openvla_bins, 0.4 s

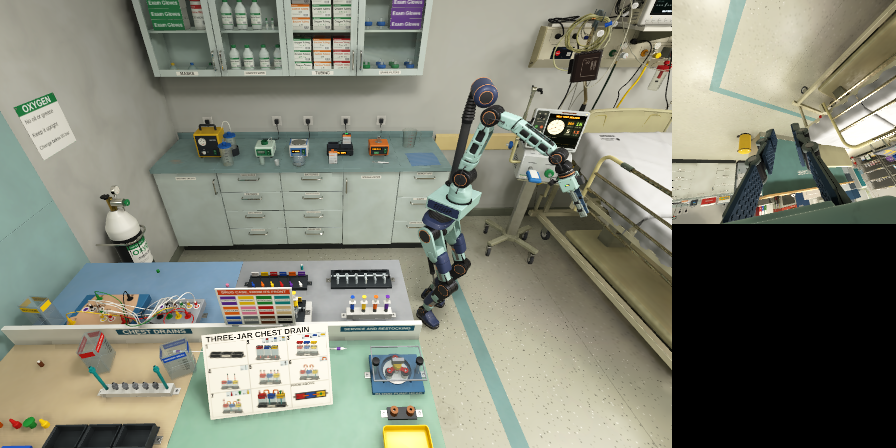R 1143 -61 1522, 47 88 9, 68 -43 59, 28. Base. Camera 2056, 0 -81 -59

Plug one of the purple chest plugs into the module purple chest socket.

128 128 128 128 128 128 51 207 149 83
